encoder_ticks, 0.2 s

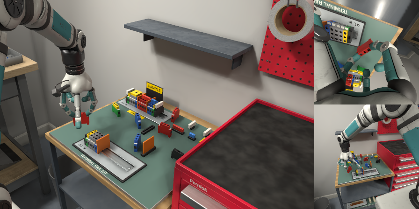R joints -33 27 95 0 57 -16, 530 308 118, 0 0 -100, 66 75 0, 104, tips 0 -126 122, 25 -8 148, 16 22 108, -16 22 108, -24 -8 148. Torso joints 594. Base. Camera 4 -411 650, 70 51 -50, 61 -80 3
1672,2360,3132,2050,2696,1867,104,0,-126,122,25,-8,148,16,22,108,-16,22,108,-24,-8,148,594,0,0,2048

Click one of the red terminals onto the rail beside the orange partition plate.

1720,2288,3200,2047,2704,1674,104,0,-126,122,15,-7,144,16,22,108,-16,22,108,-15,-8,144,594,0,0,2048
